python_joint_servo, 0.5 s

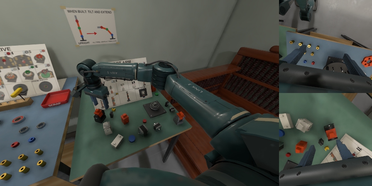R joints 91 3 -89 65 -90 92 -74, 518 27 119, -1 0 -100, 69 72 -1, 63. L joints 31 117 -16 127 119 -90 26, 274 393 242, 0 0 -100, 0 100 0, 110. Torso joints 242. Base. Head -22 38. Camera 109 -32 482, 73 -29 -62, -37 -93 0
right.servo_j([1.581, 0.059, -1.552, 1.139, -1.563, 1.599, -1.296])
right.gripper.move(0.063)
left.servo_j([0.546, 2.039, -0.285, 2.219, 2.069, -1.565, 0.455])
left.gripper.move(0.110)
torso.move(0.242)
base.move(0.000, 0.000, 0.000)
head.move(-0.383, 0.667)

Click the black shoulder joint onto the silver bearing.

right.servo_j([1.573, -0.047, -1.559, 1.014, -1.573, 1.587, -1.391])
left.servo_j([0.548, 2.039, -0.287, 2.218, 2.069, -1.564, 0.453])
head.move(-0.381, 0.667)
